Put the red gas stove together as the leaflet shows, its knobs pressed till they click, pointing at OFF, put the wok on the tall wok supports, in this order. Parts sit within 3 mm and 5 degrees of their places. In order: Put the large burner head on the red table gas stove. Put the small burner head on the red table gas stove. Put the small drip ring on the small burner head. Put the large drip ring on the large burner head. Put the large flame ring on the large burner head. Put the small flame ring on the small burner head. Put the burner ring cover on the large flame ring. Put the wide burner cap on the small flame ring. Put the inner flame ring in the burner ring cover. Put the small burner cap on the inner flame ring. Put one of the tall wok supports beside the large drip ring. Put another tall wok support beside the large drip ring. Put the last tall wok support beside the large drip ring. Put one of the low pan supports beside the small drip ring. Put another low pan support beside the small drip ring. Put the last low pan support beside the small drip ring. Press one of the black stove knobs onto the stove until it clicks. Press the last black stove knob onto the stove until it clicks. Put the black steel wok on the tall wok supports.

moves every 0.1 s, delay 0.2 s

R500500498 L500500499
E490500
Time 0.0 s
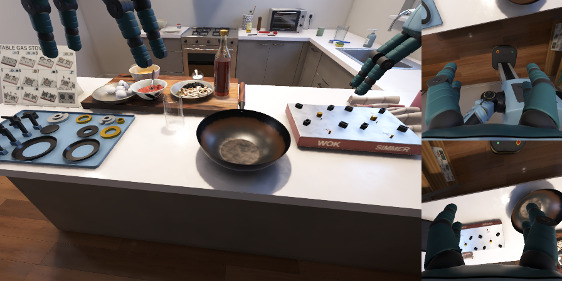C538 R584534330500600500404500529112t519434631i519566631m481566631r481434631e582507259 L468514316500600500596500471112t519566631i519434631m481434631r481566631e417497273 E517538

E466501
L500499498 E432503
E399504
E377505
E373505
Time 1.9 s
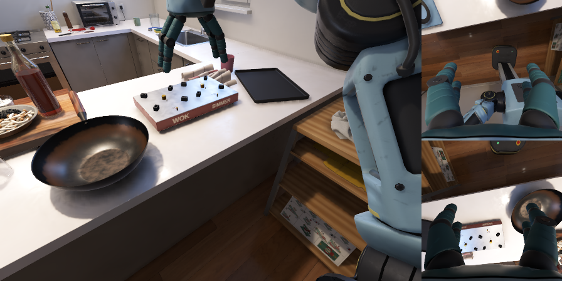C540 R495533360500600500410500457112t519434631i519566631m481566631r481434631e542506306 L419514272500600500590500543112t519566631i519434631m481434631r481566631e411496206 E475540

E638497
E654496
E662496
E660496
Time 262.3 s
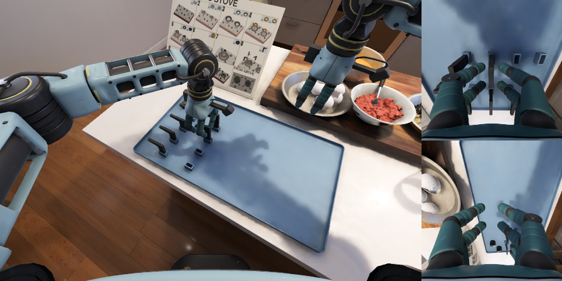C555 R561582337499600502443501418020t519482631i519518631m481519631r481482631e612532278 L495615343500600500451500413021t519518631i519482631m481482631r481518631e428557305 E500555

hold
Lt500495500i500506500
Lt500495500i500506500m500504501r500496501
Lt500495500i500506500m500504501r500496501
Lt500495500i500506500m500504500r500495500
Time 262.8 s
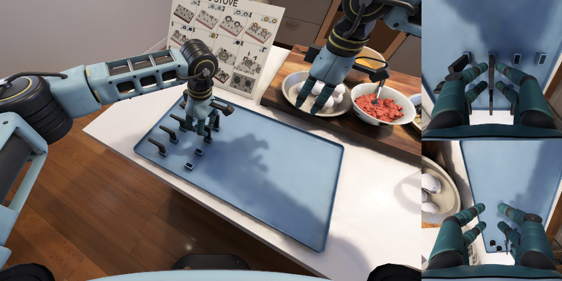C555 R561582337499600502443501418020t519482631i519518631m481519631r481482631e612532278 L495615343500600500451500413011t519514631i519487631m481485631r481515631e428557305 E500555

Lt500499500i500501500m500506500r500494500
Lm500506500r500494500
Lt500492497i500513495m500509496r500490496
Lt500479489i500531481m500527483r500473483
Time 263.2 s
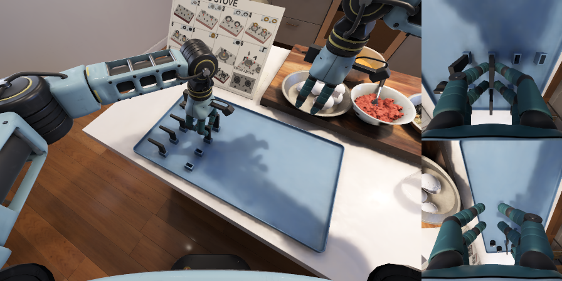C555 R561582337499600502443501418020t519482631i519518631m481519631r481482631e612532278 L495615343500600500451500413005t519510632i519489632m481489631r481511632e428557305 E500555

Lt500470480i500543465m500540467r500460466
Lt500468477i500545459m500543462r500458461
Lt500469478i500545460m500542463r500458463
Lt500470479
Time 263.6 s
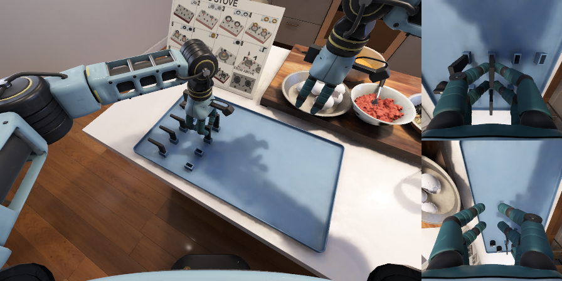C555 R561582337499600502443501418020t519482631i519518631m481519631r481482631e612532278 L495615343500600500451500413001t519508630i519491632m481491631r481508631e428557305 E500555

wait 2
L499488499
L499478499500499500500
L499470499500491500500
L499468498500481500500
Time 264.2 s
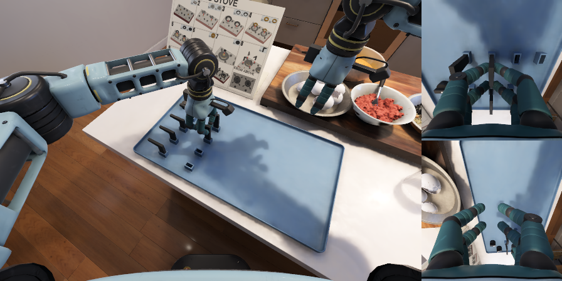C555 R561582337499600502443501418020t519482631i519518631m481519631r481482631e612532278 L495613343500600501451500413001t519508630i519491632m481491631r481508631e428557305 E500555

L499470499500468500500
L498474499500458500500
L497477499499452500500
L496477499500449500500
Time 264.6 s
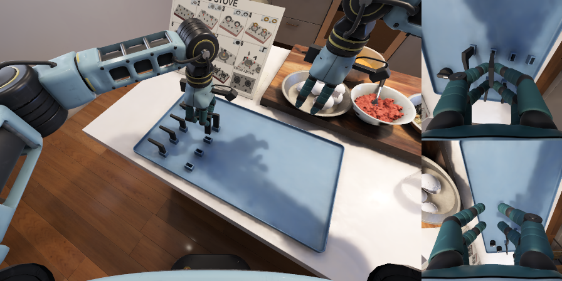C555 R561582337499600502443501418020t519482631i519518631m481519631r481482631e612532278 L495604343500600501471501404001t519508630i519491632m481491631r481508631e428553305 E500555

L495478499500448500500
L495478499500447500500
L494478500500447500500
L493479500500447500500
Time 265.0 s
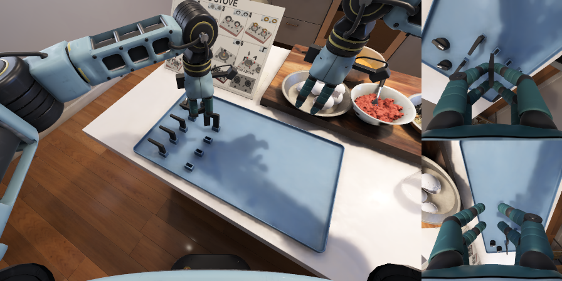C555 R561582337499600502443501418020t519482631i519518631m481519631r481482631e612532278 L494596343500600500533500406001t519508630i519491632m481491631r481508631e428549305 E500555

L492479500500447500500
L491480500500447500500
L490480500500447500500
L489481500500447500500
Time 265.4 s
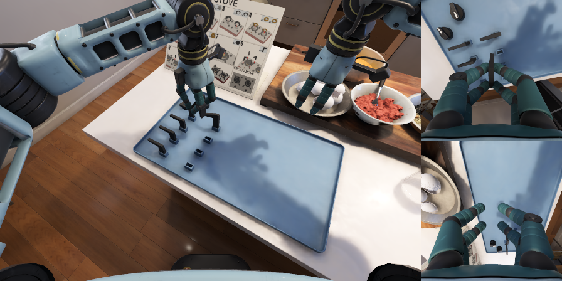C555 R561582337499600502443501418020t519482631i519518631m481519631r481482631e612532278 L492590344500600500575500434001t519508630i519491632m481491631r481508631e427547305 E500555

L488481500501447499500
L487482500501447498500
L485483501501447497500
L484483501501447495500
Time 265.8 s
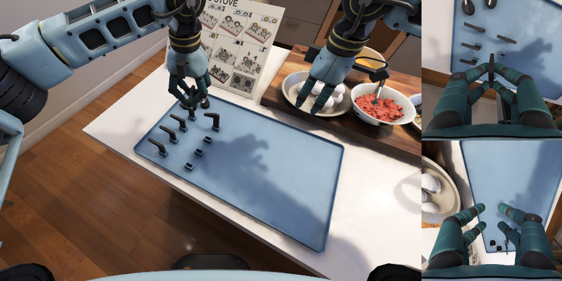C555 R561582337499600502443501418020t519482631i519518631m481519631r481482631e612532278 L489584344500600500599500487001t519508630i519491632m481491631r481508631e425545304 E500555

L483484501502448494500
R498500499 L483485501501448494500
R491501501 L482486501501448494500
R481503504499500499500 L482487501500447493500t500471480m500542462
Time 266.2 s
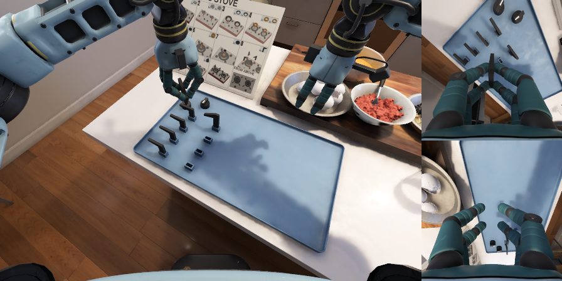C555 R561582337499600502443501418020t519482631i519518631m481519631r481482631e612532278 L484579345505600503590494543001t519508630i519491632m481491631r481508631e420543302 E500555

R469506508 L481488501499447493500
R458509512 L480489502498447493500
R449511515 L479490502497448493500e485495492
R443513516500499500500 L479490502497448493500e484496491
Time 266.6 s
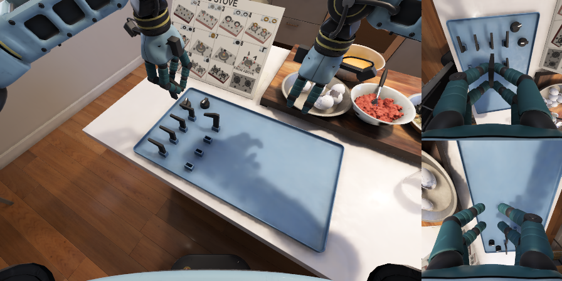C555 R555584339499600501443500418020t519482631i519518631m481519631r481482631e608531282 L479576346509599507551489585001t519508630i519491632m481491631r481508631e413542300 E500555

R440514516 L479491501497448493500e483497490
R439515516501498500500 L476491501497449493500e482498489
R439516517501497500500 L465490503498454493500e477498485
R439518517501496500500 L454488506499458493500
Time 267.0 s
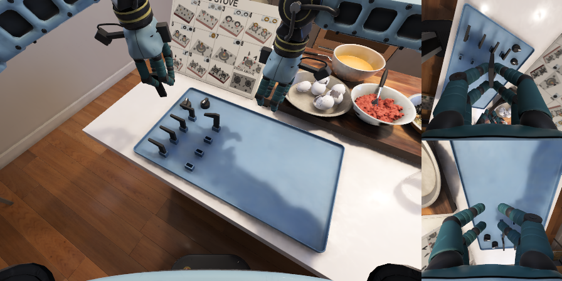C555 R537588344500600499443500418020t519482631i519518631m481519631r481482631e596530292 L472573347512599511495490599001t519508630i519491632m481491631r481508631e408541297 E500555

R439520517501496501500 L450489506499457493500
R440521516501496501500 L453492506498454493500
R446522515501496501500 L460495505497451493500
R455523513501496500500 L466496504496451493500
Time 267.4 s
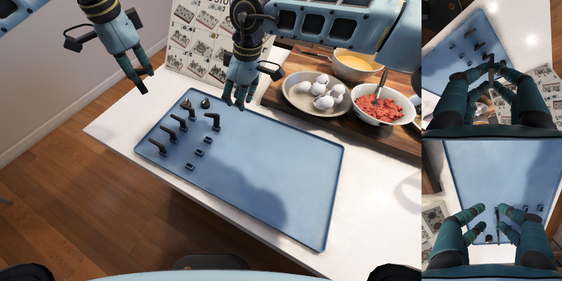C555 R518594350500600499446499416020t519482631i519518631m481519631r481482631e579533301 L459570349514598515448494585001t519508630i519491632m481491631r481508631e400541291 E500555

R468522509 L470497503495453493500
R479520506502498501500 L474499503495457494500
R489514502 L479502502495465496500
R496507500501499501500 L485506501495474498500
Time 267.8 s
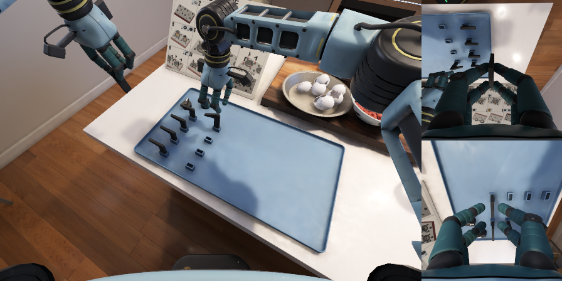C555 R504601354501600499450499414020t519482631i519518631m481519631r481482631e563538305 L448569351513598518412503547001t519508630i519491632m481491631r481508631e395541286 E500555

R500502499 L492505500496484500500
hold
hold
hold
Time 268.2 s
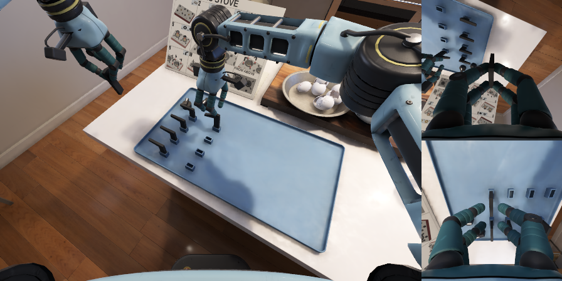C555 R502604355500600500450500413020t519482631i519518631m481519631r481482631e560540305 L442571352511598516402507520001t519508630i519491632m481491631r481508631e393542285 E500555

hold
hold
L501499499
hold
hold
Lt500471481i500545459
hold
R502500499 L503499498
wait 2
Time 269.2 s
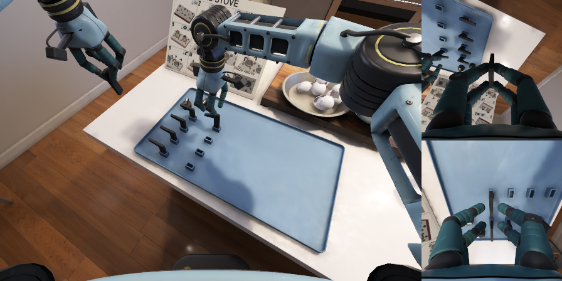C555 R502604355500600500450500413020t519482631i519518631m481519631r481482631e560540305 L442571352510598516402507519001t519508630i519491632m481491631r481508631e393542285 E500555

hold
hold
R502503498
R502509498
R502515498
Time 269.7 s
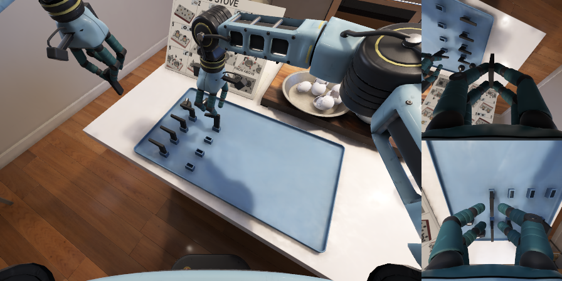C555 R502604355500600500450500413020t519482631i519518631m481519631r481482631e560540305 L443571352510598516402507519001t519508630i519491632m481491631r481508631e393542285 E500555

R502519498
R502521498
R501520498
R501516499
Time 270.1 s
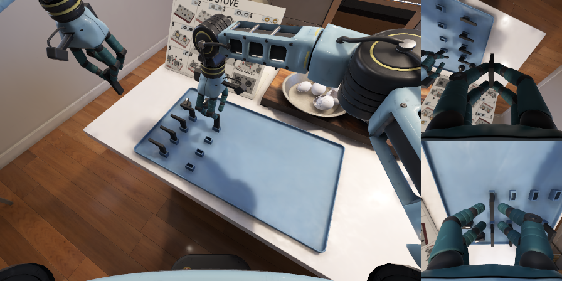C555 R503609355500600500450500413020t519482631i519518631m481519631r481482631e561542305 L443571352510598516402507519001t519508630i519491632m481491631r481508631e393542285 E500555

R501512499
hold
R501503498
R501501498501500500500
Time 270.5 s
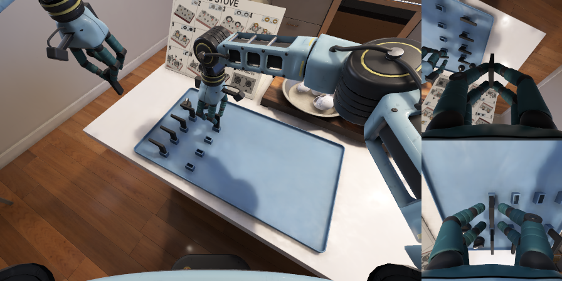C555 R503614355500600500450500413020t519482631i519518631m481519631r481482631e560545306 L443571352510598516402507519001t519508630i519491632m481491631r481508631e393542285 E500555

hold
Lt500472482m500542461r500459462
hold
Rt500505500i500496500m500496500r500505500
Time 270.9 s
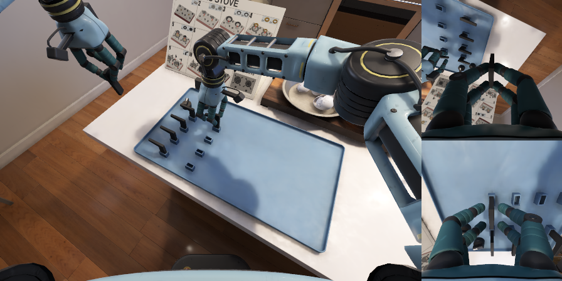C555 R503615355500600500450500413020t519482631i519518631m481519631r481482631e560545306 L443571352510598516402507519001t519508630i519491632m481491631r481508631e393542285 E500555

hold
Rt500505500i500496500m500496500
Rt500505500i500496500m500496500r500505500
Rt500505500i500496500m500496500r500505500
Rt500505500i500496500m500496500r500505500
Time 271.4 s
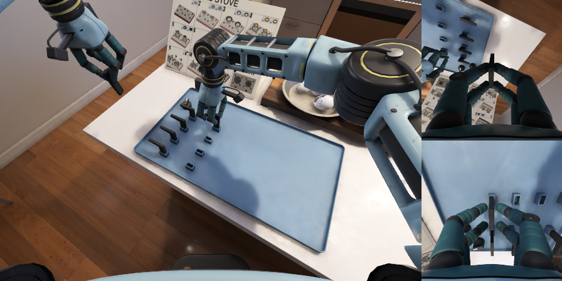C555 R503615355500600500450500413012t519486631i519515631m481515631r481486631e560545306 L443571352510598516402507519001t519508630i519491632m481491631r481508631e393542285 E500555

Rt500505500i500496500m500496500r500505500
Rt500501500i500499500m500499500r500501500
Rt500512493i500481490m500482491r500518490
Rt500523485i500465476m500466477r500534476
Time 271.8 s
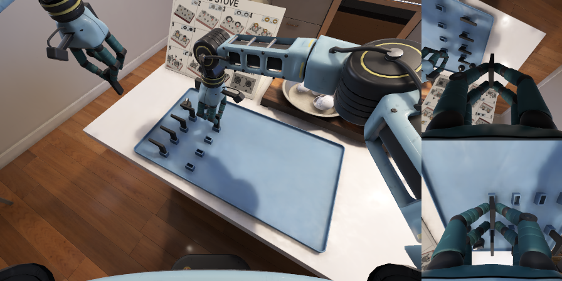C555 R503615355500600500450500413005t519491632i519512631m481512631r481490631e560545306 L443571352510598516402507519001t519508630i519491632m481491631r481508631e393542285 E500555

Rt500530478i500456463m500457464r500542463
Ri500458464
Rt499528480i500458464m500459465r500540465
hold
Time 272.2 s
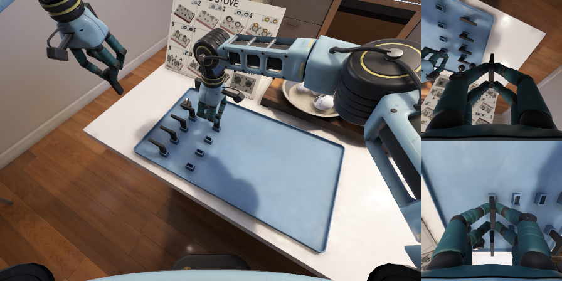C555 R503615355500600500451500413001t519493630i519510630m481510630r481493630e560545306 L443571352510598516402507519001t519508630i519491632m481491631r481508631e393542285 E500555

hold
R502488499
R502477499
R502461499
R505449498500501500500
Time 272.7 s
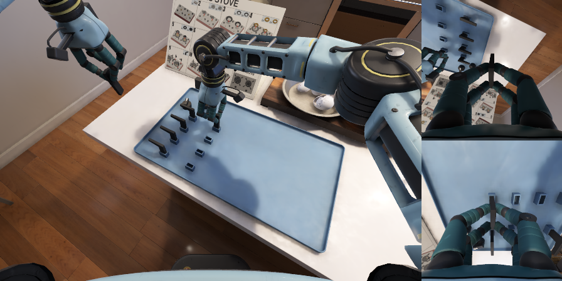C555 R503614355500600500451500413001t518493629i519510630m481510630r481493630e560545306 L443571352510598516402507519001t519508630i519491632m481491631r481508631e393542285 E500555

R511440498500502500500
R519436497500503500500
R531439496501503501500
R542443495502503503500t500527481
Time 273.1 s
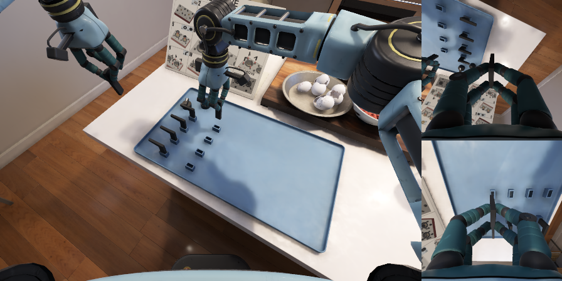C555 R504598355500600501449501414001t518493629i519510630m481510630r481493630e562538305 L443571352510598516402507519001t519508630i519491632m481491631r481508631e394542285 E500555

R553452495504503505500e553477482
R560460494506503507500
R566469493507503507500
R569475493507503506500
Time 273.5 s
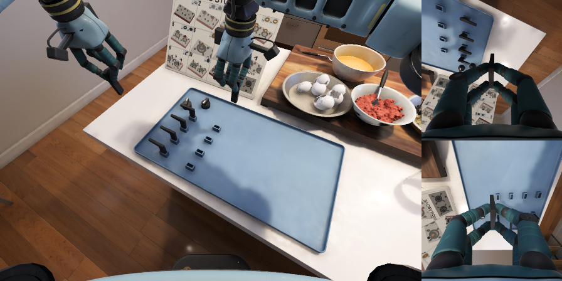C555 R517580354496600504447502415001t519493629i519510630m481510630r481493630e574530301 L443571352510598516402507519001t519508630i519491632m481491631r481508631e394542285 E500555

R571481493506502504500
R571486494505501503500
R567491494
R561495495502500500500
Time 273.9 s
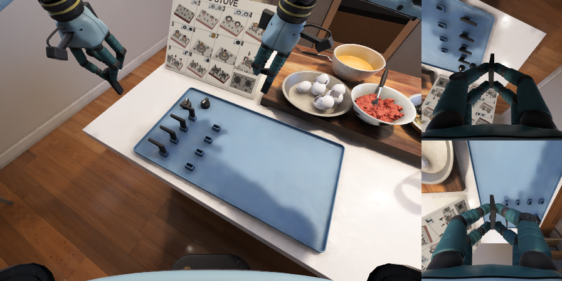C555 R538572353490599513444505417001t519493629i519510630m481510630r481493630e594527292 L442571352510598516402507519001t519508630i519491632m481491631r481508631e393542285 E500555

R550497495501501499500
R538498496501501498500
R524499497
Lt500472483m500543460
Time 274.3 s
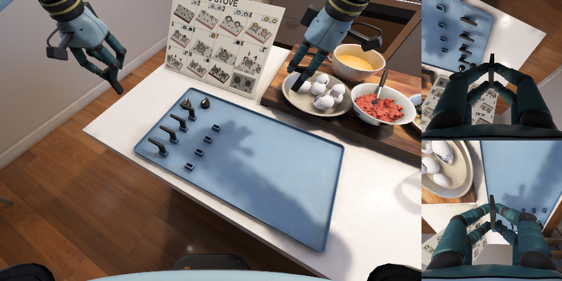C555 R556571352489598515444507418001t519493629i519510630m481510630r481493630e607530283 L442571352510598516402507519001t519508630i519491632m481491631r481508631e393542285 E500555

hold
hold
hold
R500499498
hold
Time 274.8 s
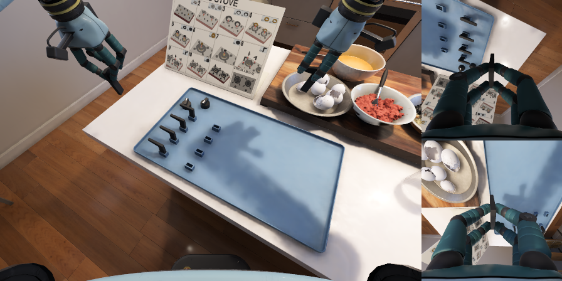C555 R561571351490598516443508418001t519493629i519510630m481510630r481493630e609531281 L442571352510598516402507519001t519508631i519491631m481491631r481508631e393542285 E500555

B500499499
B500495497
B500489493
B500483489
Rt500527482i500458463 B499477485
B499472482
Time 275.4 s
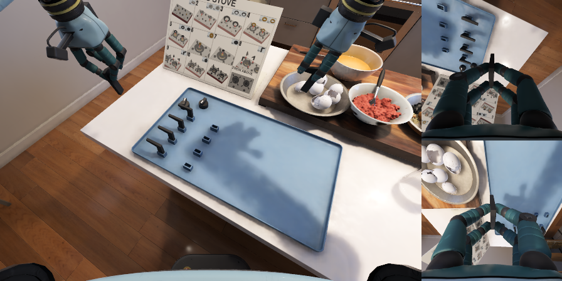C555 R561571351491598516444508418001t519493629i519510630m481510630r481493630e611531281 L443571352510598516402507519001t519508631i519491631m481491631r481508631e394542285 E500555

L503498498 B499467478
B499462474
B498456471
B498451468
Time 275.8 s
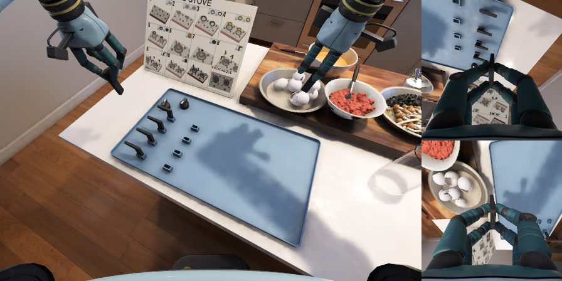C555 R561571351491598516443508418001t519493630i519510630m481510630r481493630e610531281 L443571352510598516402507519001t519508631i519491631m481491631r481508631e394542285 E500555

B498447465
B498444463
B497440461
B497437458
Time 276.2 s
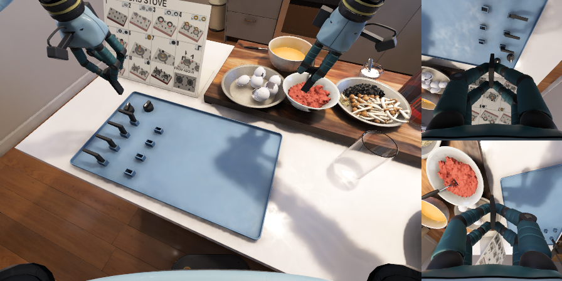C555 R561571351491598516443508418001t519493630i519510630m481510630r481493630e614531279 L443571352510598516402507519001t519508631i519491631m481491631r481508631e398542287 E500555

B496434456
B496432455
B496430454
B496429453
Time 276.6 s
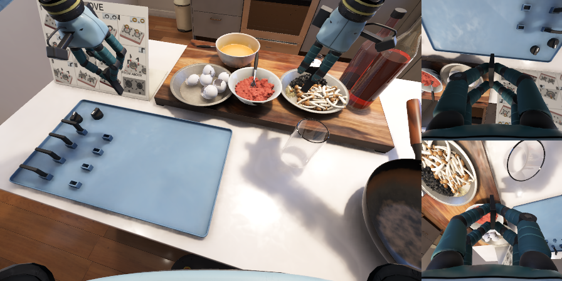C555 R561571351491598516443508418001t519493630i519510630m481510630r481493630e615531278 L443571352510598516402507519001t519508631i519491631m481491631r481508631e398542287 E500555

B496428452
B496427452
B496427452
B496428452
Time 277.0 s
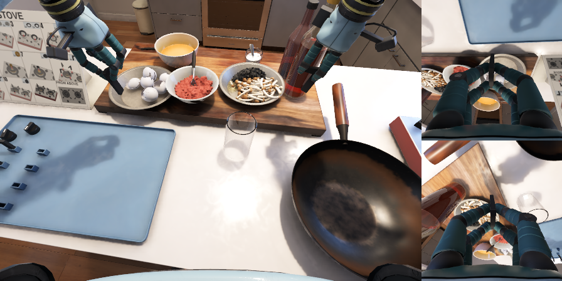C555 R561571351490598516443508418001t519493630i519510630m481510630r481493630e609531280 L443571352510598516402507519001t519508631i519491631m481491631r481508631e393542285 E500555

B496429452
Rt500526483m500459464 B496430454
B497432455
B497435457
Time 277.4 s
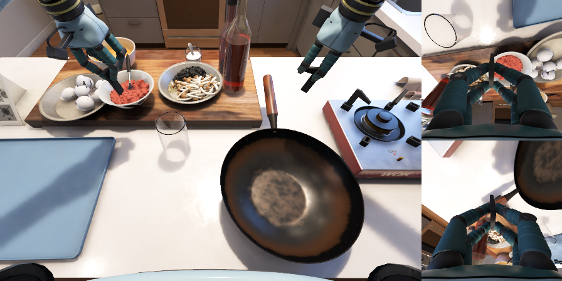C555 R561571351490598516443508418001t519493630i519510630m481510630r481493630e609531280 L443571352510598516402507519001t519508631i519491631m481491631r481508631e393542285 E500555

B497437459
B497440461
B498444463
B498449466
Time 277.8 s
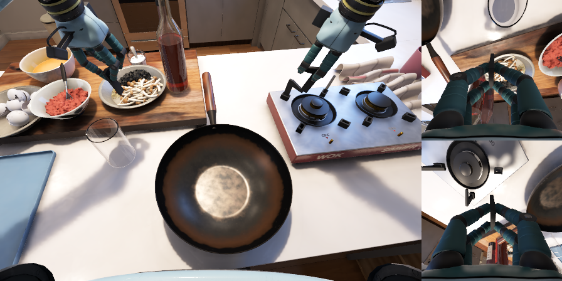C555 R561571351490598516443507418001t519493630i519510630m481510630r481493630e609531280 L443571352510598516402507519001t519508631i519491631m481491631r481508631e393542285 E500555

B498453469
B498457472
B498462475
B499468478
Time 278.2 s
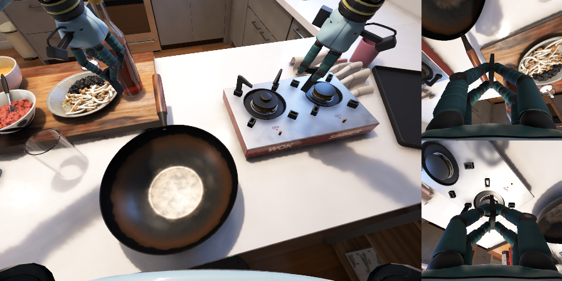C555 R560571351490598516443507418001t519493630i519510630m481510630r481493630e609531280 L442570352510598516402506519001t519508631i519491631m481491631r481508631e392542285 E500555

B499473482
B500479486
Lt500473484m500543459 B500484490
B500490493
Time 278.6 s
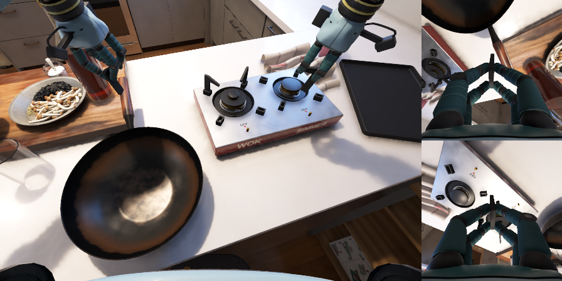C555 R560571351490598516443508418001t519493630i519510630m481510630r481493630e608531281 L442570352510598516402506519001t519508631i519491631m481491631r481508631e392542285 E500555

hold
hold
Rt500526484i500457462
hold
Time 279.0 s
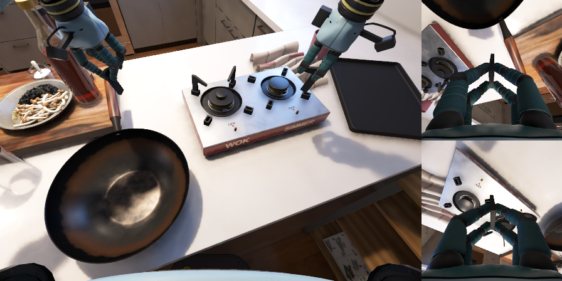C555 R560571351490598516443507418001t519493630i519510630m481510630r481493630e608531281 L442570352510598516402506519001t519508631i519492631m481491631r481508631e392542285 E500555

hold
hold
L511502499499500500500
L521505500498501501500
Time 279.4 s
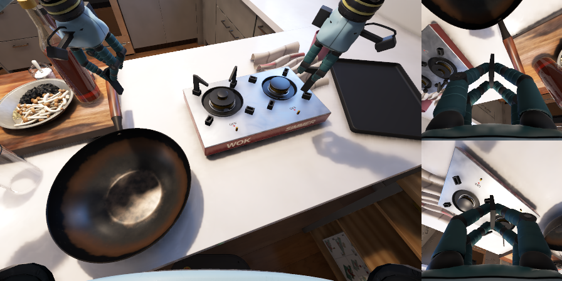C555 R561571351490598516443508418001t519493630i519510630m481510630r481493630e610531281 L443571352510598516402507519001t519508631i519492631m481491631r481508631e393542285 E500555

L536510502496501502500
L549513503494501503500
L559516504493501503500
L566519504493502504500
